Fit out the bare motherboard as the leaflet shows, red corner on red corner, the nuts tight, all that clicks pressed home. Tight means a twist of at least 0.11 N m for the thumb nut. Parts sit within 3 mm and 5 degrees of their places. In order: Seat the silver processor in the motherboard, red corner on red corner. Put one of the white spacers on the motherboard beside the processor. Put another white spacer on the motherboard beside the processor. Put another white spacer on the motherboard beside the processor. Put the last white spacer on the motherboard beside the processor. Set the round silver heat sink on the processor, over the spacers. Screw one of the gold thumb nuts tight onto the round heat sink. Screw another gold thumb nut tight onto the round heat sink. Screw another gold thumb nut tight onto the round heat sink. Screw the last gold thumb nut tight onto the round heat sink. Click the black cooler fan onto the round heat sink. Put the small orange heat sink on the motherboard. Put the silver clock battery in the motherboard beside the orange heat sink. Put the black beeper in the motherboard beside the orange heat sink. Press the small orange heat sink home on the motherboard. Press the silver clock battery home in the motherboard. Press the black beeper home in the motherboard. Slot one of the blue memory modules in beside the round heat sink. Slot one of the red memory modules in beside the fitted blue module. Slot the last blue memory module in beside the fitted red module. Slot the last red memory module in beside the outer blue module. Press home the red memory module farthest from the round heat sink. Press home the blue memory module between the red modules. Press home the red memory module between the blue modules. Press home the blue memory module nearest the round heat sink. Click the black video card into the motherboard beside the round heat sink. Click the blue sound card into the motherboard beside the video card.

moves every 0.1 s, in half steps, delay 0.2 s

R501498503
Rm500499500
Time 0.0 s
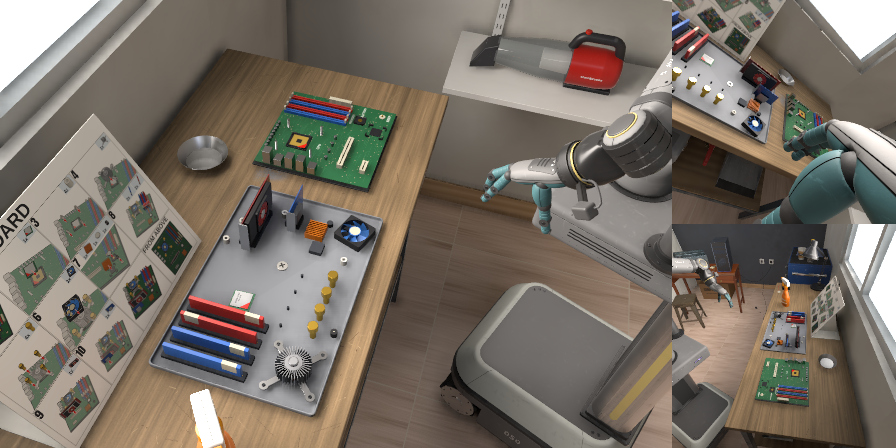C549 R572671407500600500424500565081t513490603i518589604m503590605e641608452

Ri498500500m500484499
Ri496500500m500463488
Ri496500500m501453468
Ri497500500m502465463
Rm501485474
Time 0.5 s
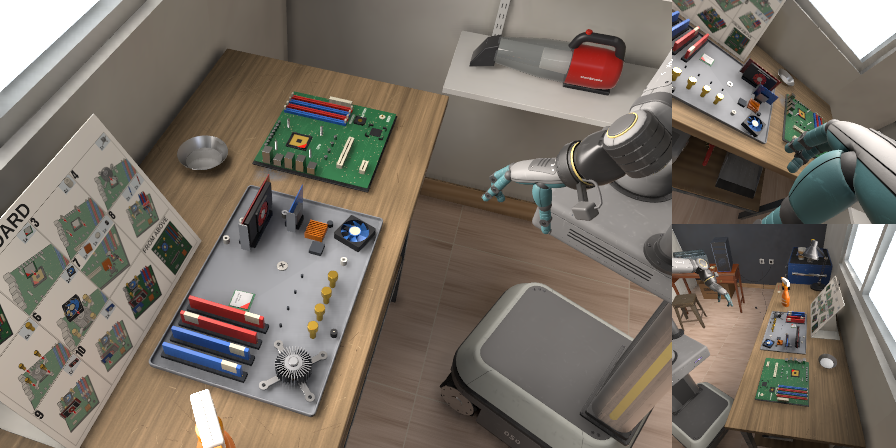C549 R572671407500600500424500565073t513490603i515589604m503561599e641608452

hold
Rm500499495
Rm500500496
B502503503
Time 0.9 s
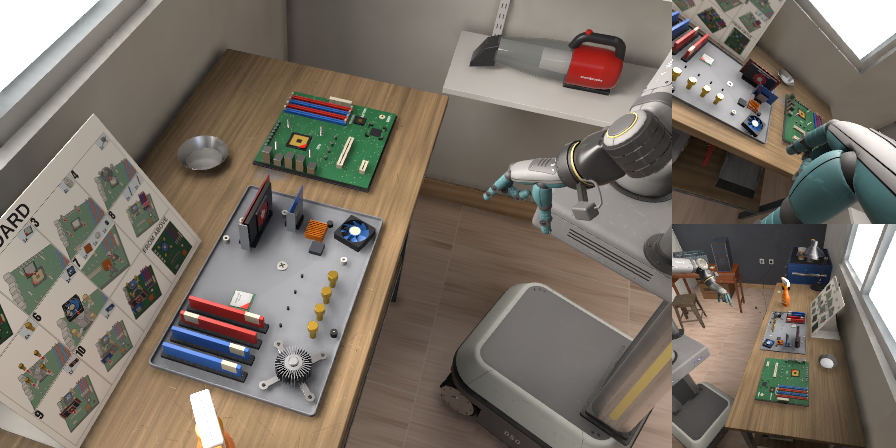C549 R572671407500600500424500565061t513490603i513589604m505537567e641608452

B506511511
B512523523
B518535534
B523545543
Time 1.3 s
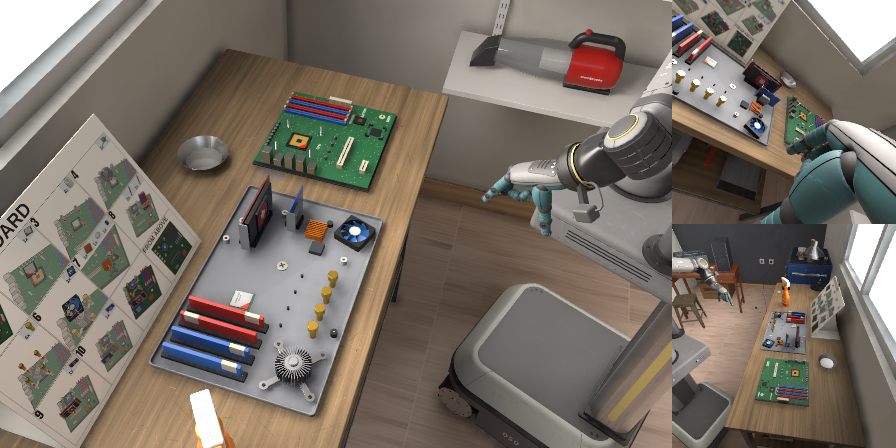C549 R571671404500600500423500563061t513489603i513589604m505537563e640608451

B527552550
B529557556
B529560558
R499500502 B529560558
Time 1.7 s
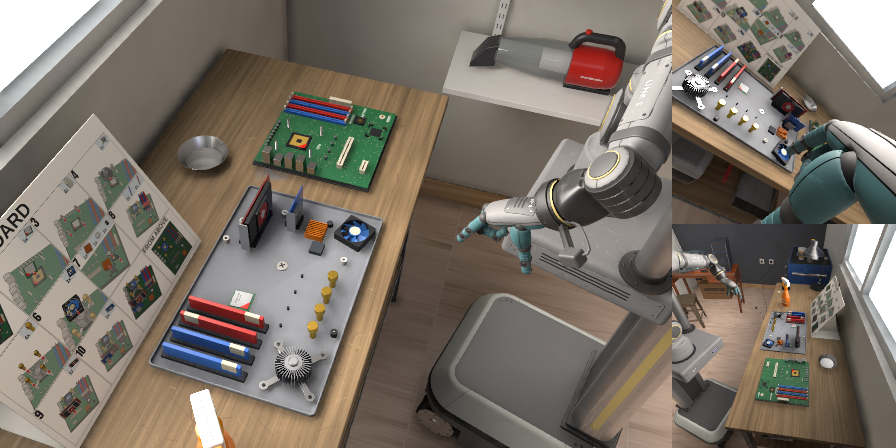C549 R558671384500600500415500553061t513489603i513589604m505537563e623608441

B528557555
B526551550
B522543542
B517533533
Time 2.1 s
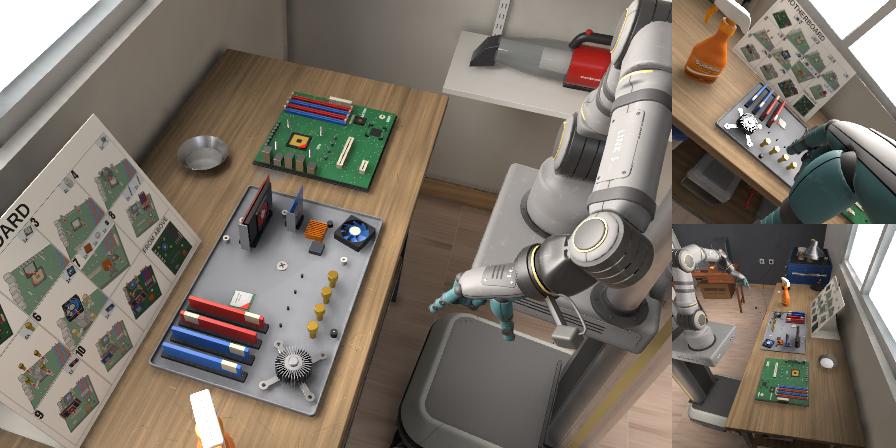C549 R547672356500600500408500539061t513489603i513589604m505537563e602608423

B511522522
B505510510
hold
hold
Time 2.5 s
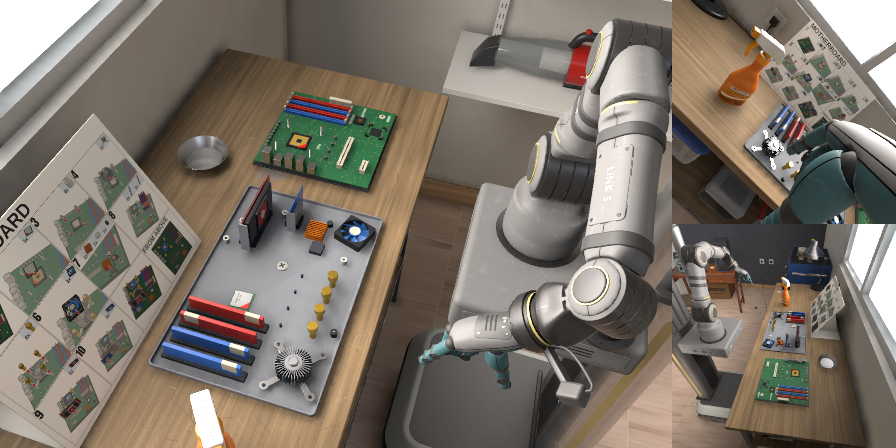C549 R544672342500600500405500531061t513489603i513589604m505537563e591608411

hold
hold
hold
hold
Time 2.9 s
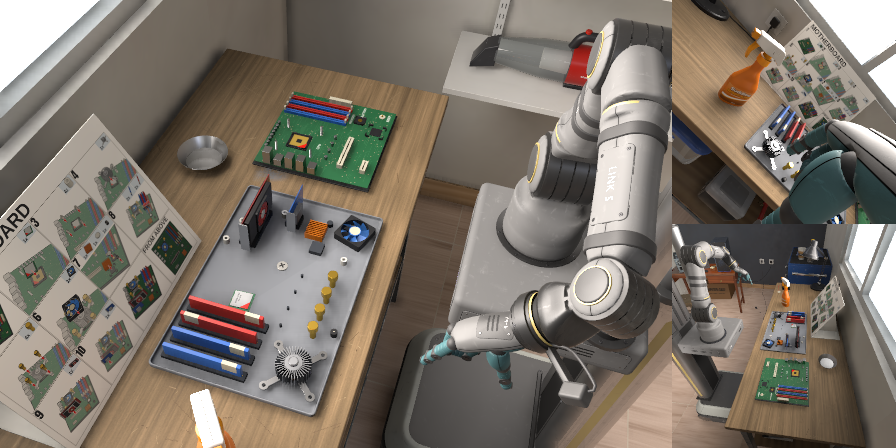C549 R544671341500600500405500531061t513489603i513589604m505537563e591608410

hold
R499508502e500510500
R499522502e500524500
R498540503e500540500
R498546503e500548500
R498540503e500544500
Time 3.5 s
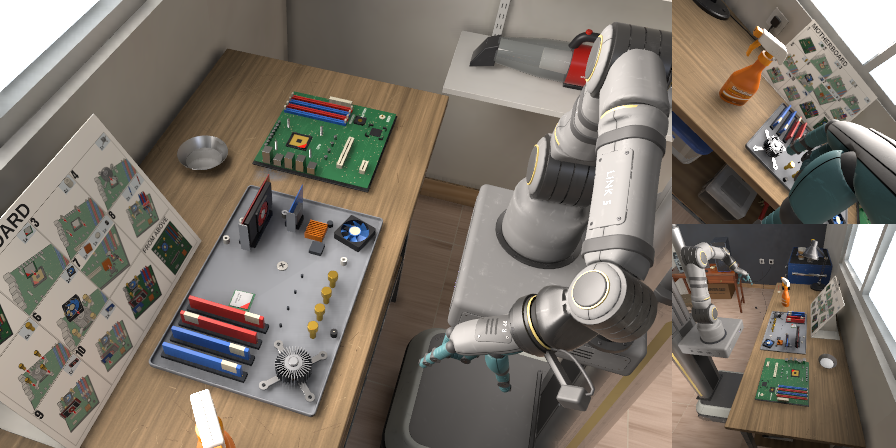C549 R544673341500600500405500531061t513489603i513589604m505537563e591609410

hold
hold
hold
hold
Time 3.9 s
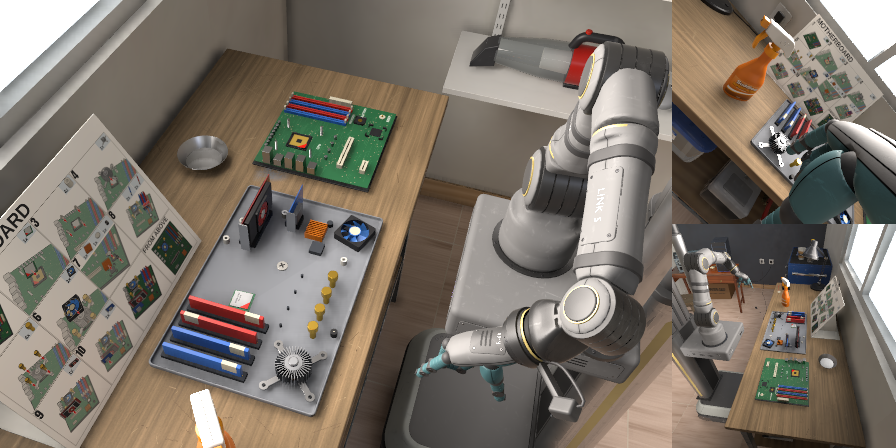C549 R544679341500600500405500531061t513489603i513589604m505537563e591615410

R475514522t500501500i500499500
R448528544t500506501i500494501
R413548572500498500500t500509499i500490497
R388562594t500512494i500485489
R370572609500496500500t500513488i500487487
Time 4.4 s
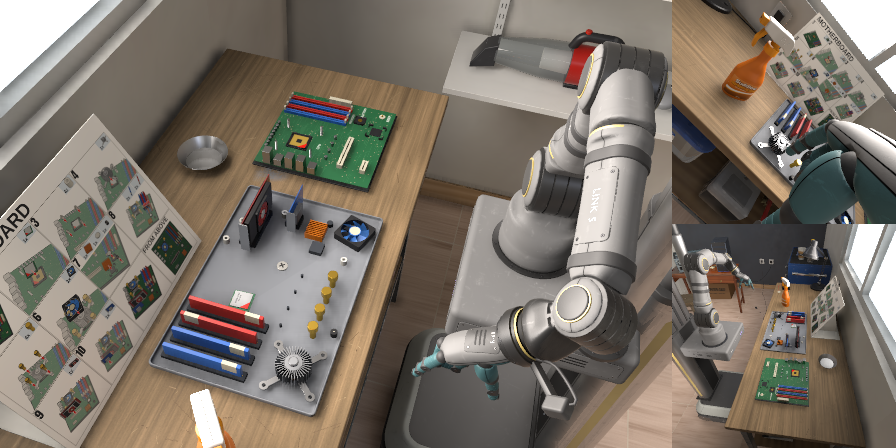C549 R541681343500600500405500531057t513492604i513586604m505537563e590616411

R363578616500496500500t500513492i500493496
R359578619t500517496i501487498m500500498
R359580619500496500500t500500497i500500497m501500500
R358580621t500502499i500498499m500500499
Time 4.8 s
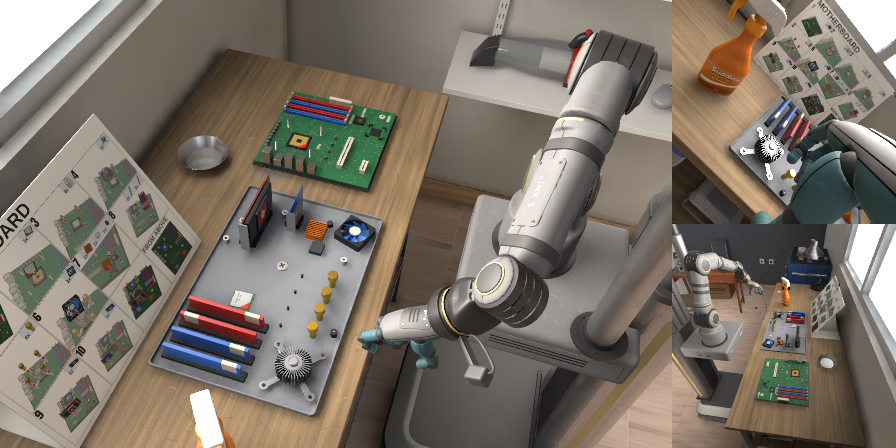C549 R526689355500600501404500529034t513506596i513569594m505537563e588615414

R358580621499496502500t500495497i499505498m500500501
R359578619499496502500i500503499
R360578617499496502500
R364576612
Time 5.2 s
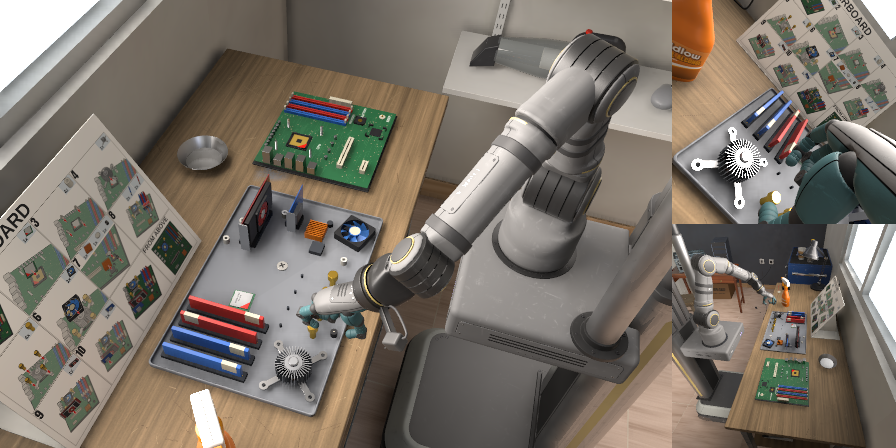C549 R505702372501600501404500528026t513513593i513566593m505537562e581617412

R370578609499496502500
R380576601
R393576590
R414570570499498502500
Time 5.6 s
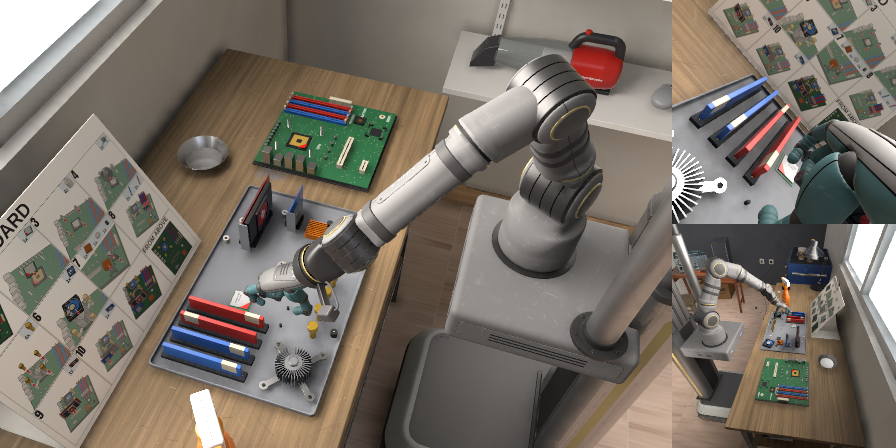C549 R484713389501600501403500526030t513510591i513568592m505537563e568623409

R437562551
R464542530
R481524517
hold
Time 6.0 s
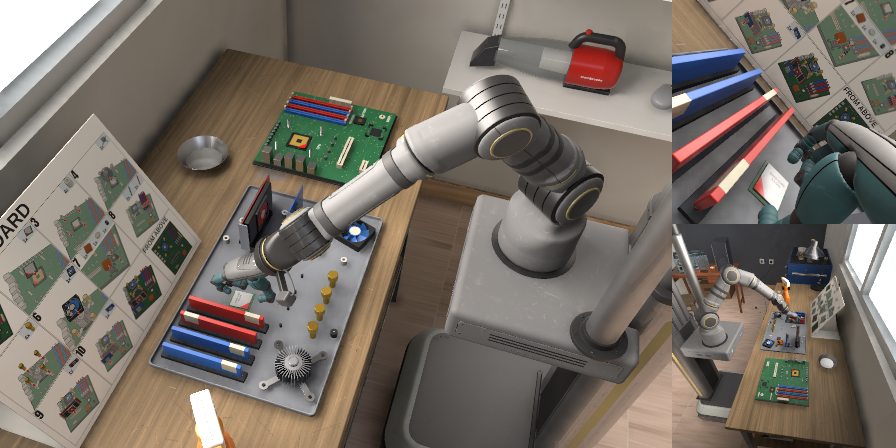C549 R467726403500600500403500524030t513510591i513569592m505537563e555631410

hold
hold
hold
hold
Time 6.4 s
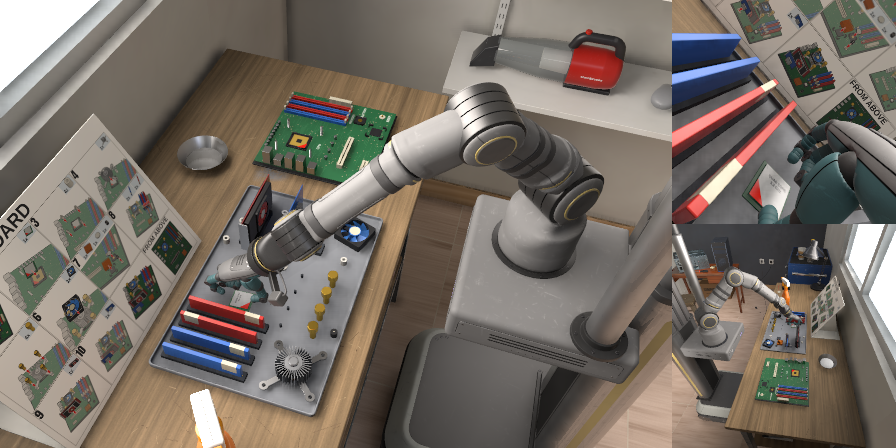C549 R465729405500600500403500524030t513510591i513569592m505537563e552633410

hold
R502498501
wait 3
R504500500
R509504501498498499500
R509512501
R506516501
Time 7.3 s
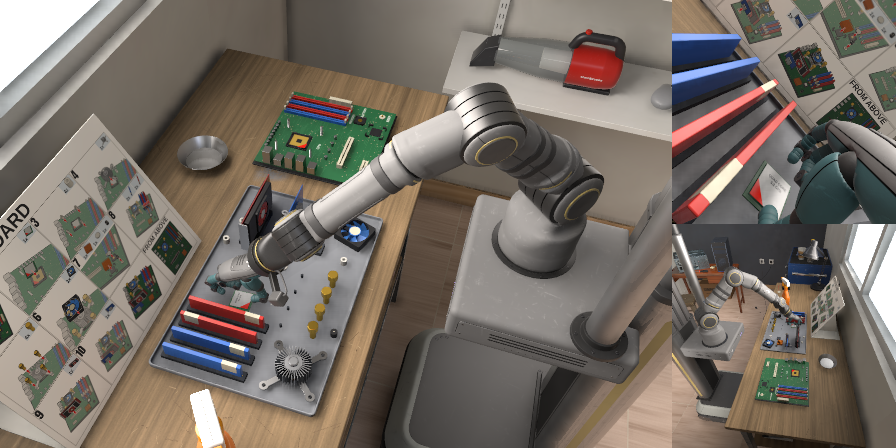C549 R465729405500600500403500524030t513510591i513569592m505537563e552633410

R503514502500500500500
R502508501
R502504501t499500500
hold
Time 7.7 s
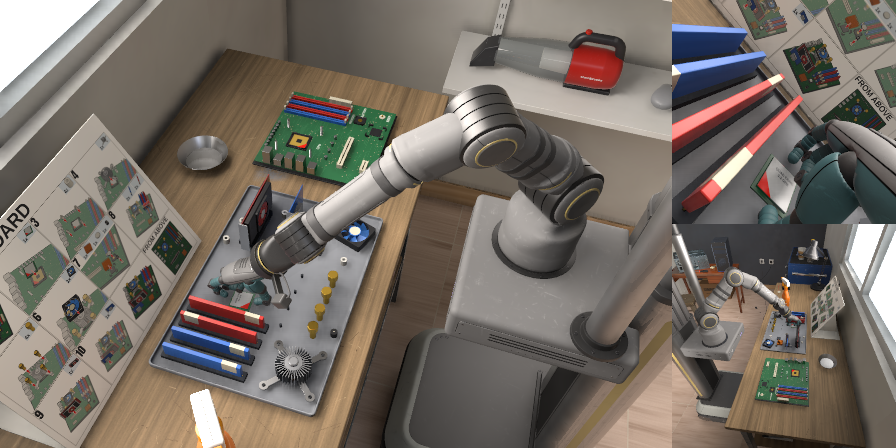C549 R466731405500600500403500523030t513510591i513569591m505537563e552634409

Ri499500500
Rt499499500
Rt500503500i500497500
Rt501506500i500495500
hold
Ri500495500
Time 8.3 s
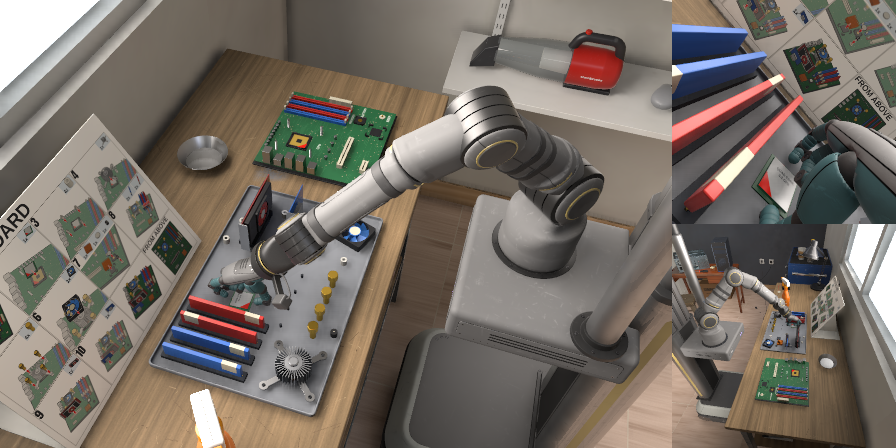C549 R466731405500600500403500524029t512511591i513568591m505537563e552634409

Ri501495500
hold
Rt500497500i501495501
Ri500495501
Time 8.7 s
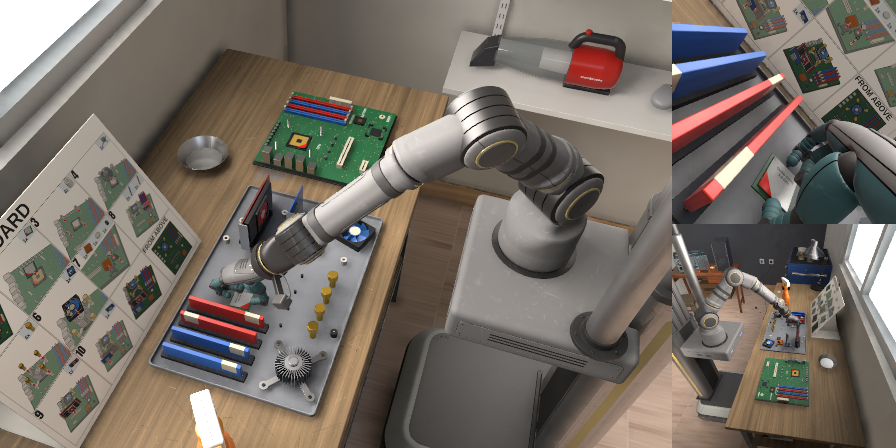C549 R466731405500600500403500524022t513516591i514563591m505537563e552634409

Ri500495500
Ri500495500
Ri501495500
Ri501495500
Rt500501500i500499500
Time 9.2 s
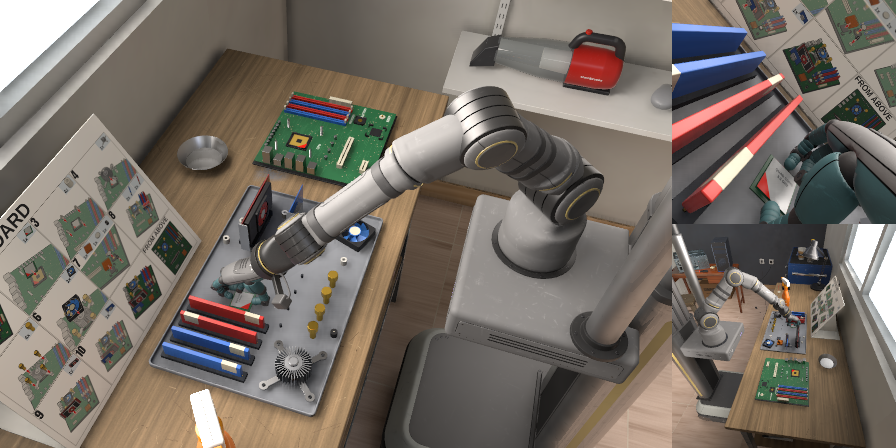C549 R466731405500600500403500524022t513513591i514559591m505537563e552634409

Rt500504499i500498499m500500499
Rt501507499i501495498m500500497
Ri501493498
Ri501493498m500500497
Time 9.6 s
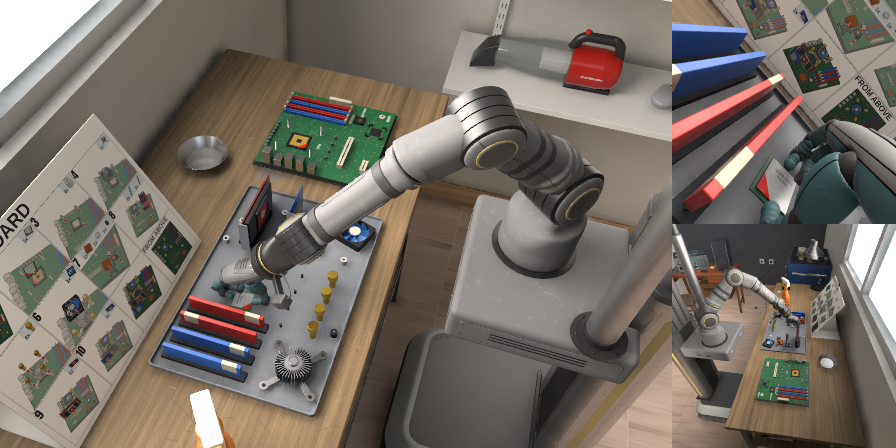C549 R466731405500600500403500524022t513513591i514559591m505537563e552634409

Rm500500497
hold
Rm500500497
R499502502
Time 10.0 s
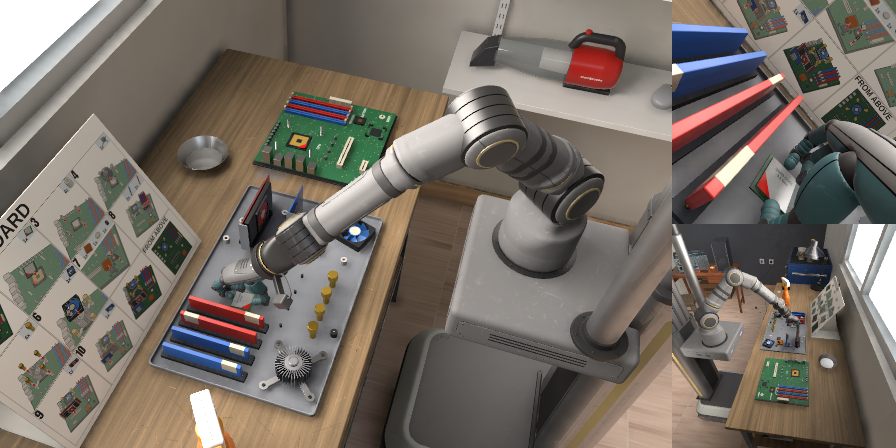C549 R467731405500600500403500523021t513515591i514559592m505537558e552634409

R499494502
R499484502m500500498
R499474502
R500460504
R503434514t499505498i501492497m500501498
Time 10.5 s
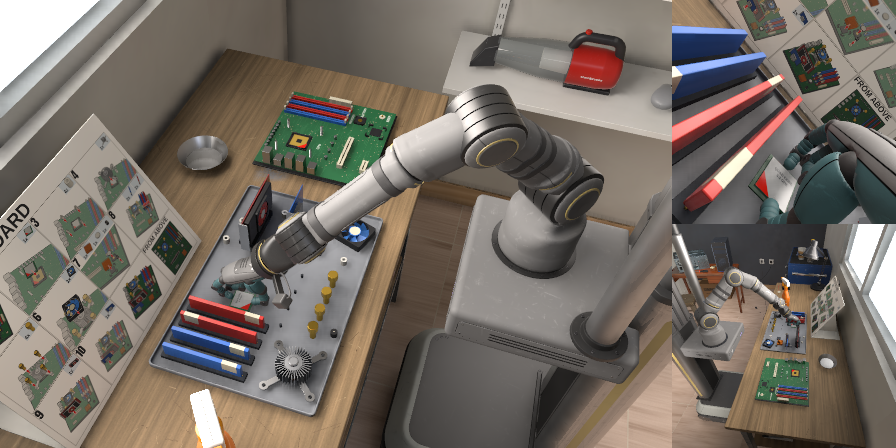C549 R466730405500600500403500523021t514515592i514560592m505537555e552633409

R506406529
R514388566
R523386602500502500500
R529406638
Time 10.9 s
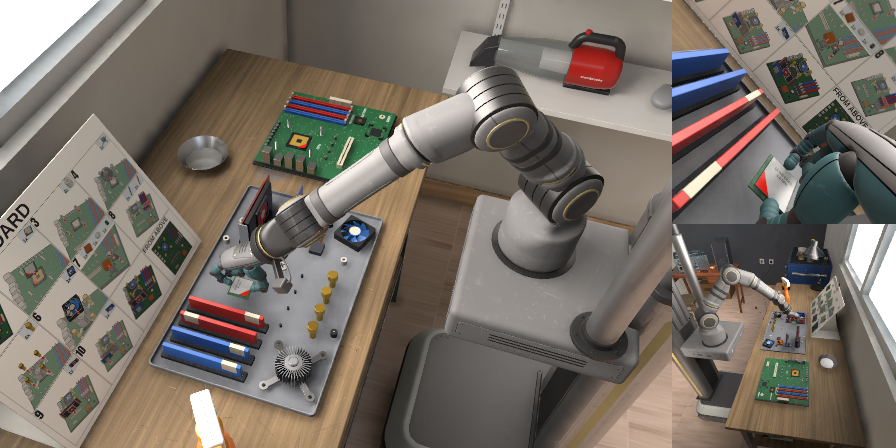C549 R467720407500600500403500524021t514515592i514560592m505538553e556629413

R536430663500504500500
R539458677
R539478684
R540490687501504498500
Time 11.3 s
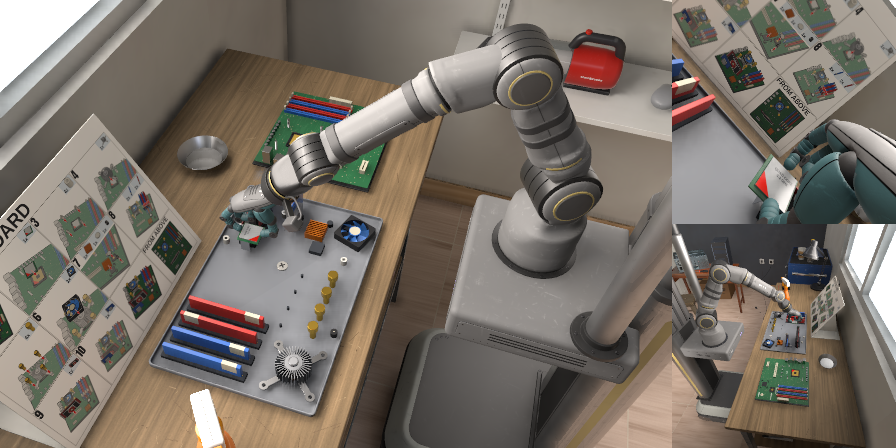C549 R471706427500600500403500525021t514515592i514560592m505538553e564621425

R540496687
R541498690501504498500
R542500688
R541506685500504500500
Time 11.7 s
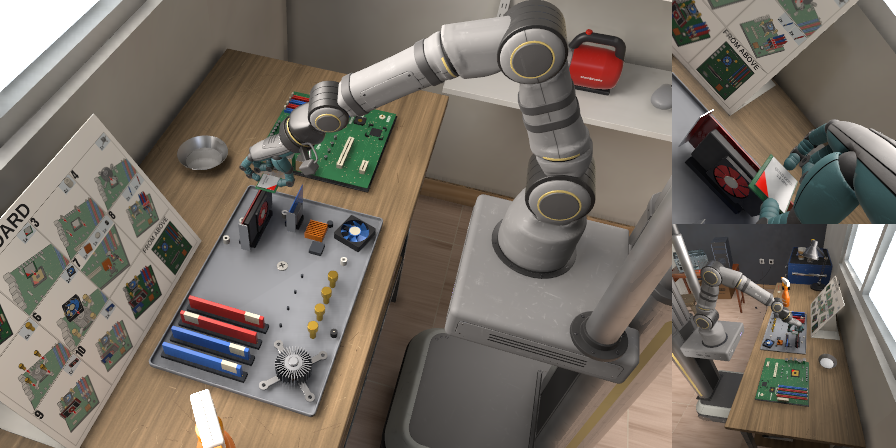C549 R477704454500600500404500527021t514515592i514560592m505538553e569619436

R539512677
R536524666
R533538652502502501500
R528558629
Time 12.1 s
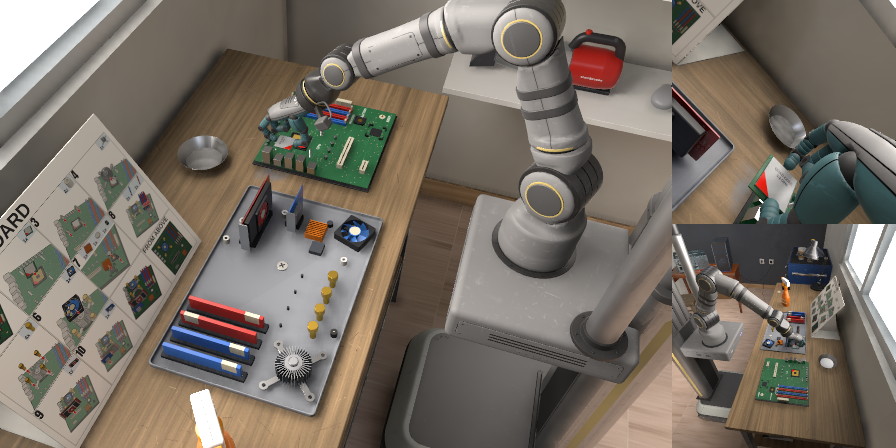C549 R482705478501600499404501528021t514515592i514560592m505538553e571620448

R524574605502502501500
R516578570
R509572543500502500500
R505550519
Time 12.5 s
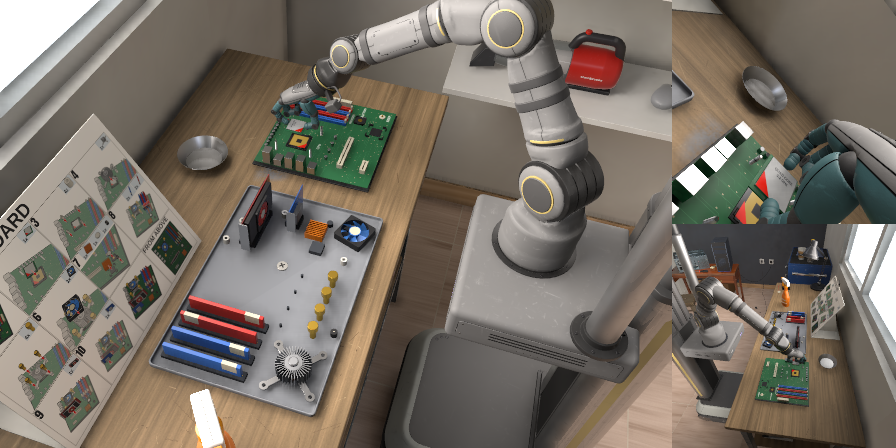C549 R486714500500600500404500529021t514515592i514560592m505538553e571626460

R502528508
hold
R502504501
hold
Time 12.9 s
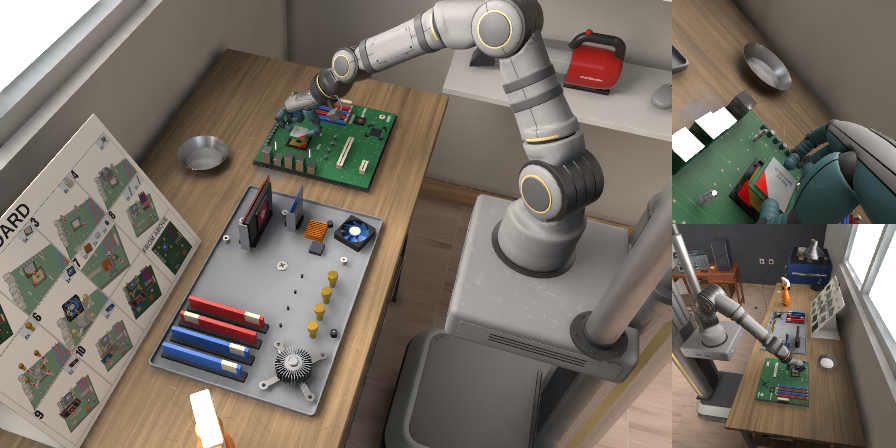C549 R487722504500600500404500530021t514515592i514560592m505538553e569631466

Rt498505497
R500500500
R499506502497498501500
R499512502496496502500
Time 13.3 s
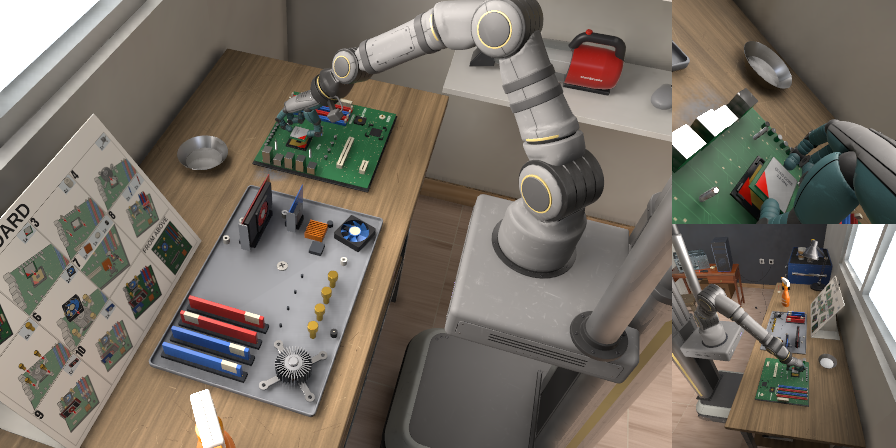C549 R487722504500600500405500530021t513515592i514560592m505538553e569631467

R498518503495494501500
R498520503495494501500
R499522502495496501500
R499518502
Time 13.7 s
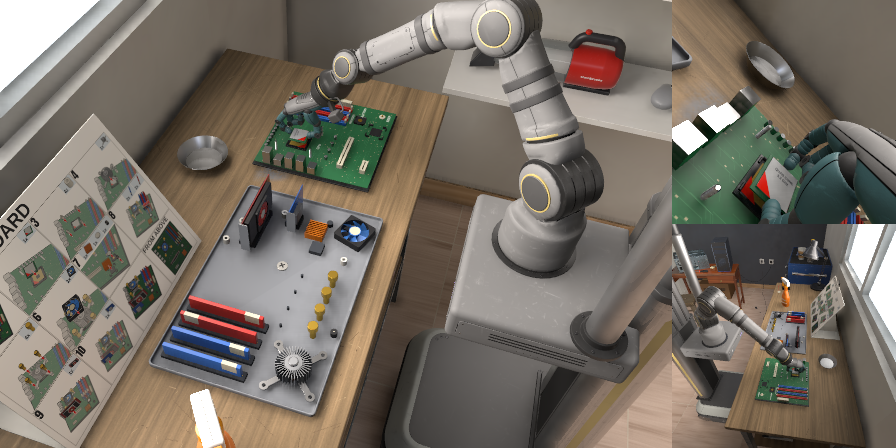C549 R487724504500600498404500528021t513515591i514560592m505538553e570633468

R502514501
hold
R500504500
hold
